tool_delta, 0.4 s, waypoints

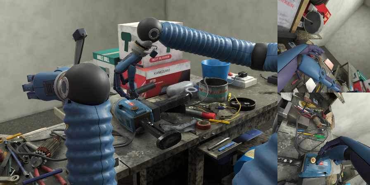R -38 353 981, 13 99 4, -99 13 -4, 14, tips 15 25 144, 24 54 142, 7 56 143, -9 36 58. L -197 197 708, 2 17 99, 99 -15 1, 116, tips 15 27 139, 23 -111 142, 6 -111 142, -11 -111 137. Camera 510, -1 33 94, 100 4 0

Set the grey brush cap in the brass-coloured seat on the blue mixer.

R501500511500501500486t500508500i499498499m500494497r500500500 L500500500500500500500
